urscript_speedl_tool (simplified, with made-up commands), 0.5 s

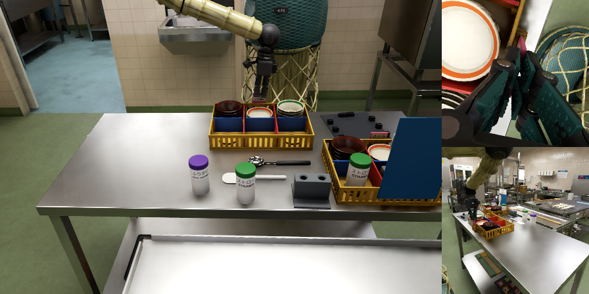R 137 589 1262, -10 99 2, 6 -1 100, 4. Base. Camera 697, -2 56 83, 100 4 0

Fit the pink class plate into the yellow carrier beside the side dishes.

speedl(in_tool([-0.006, 0.001, 0.015, 0.00, -0.01, 0.00]), a=5)
rq_move(255)
set_base([0.000, 0.000, 0.000])
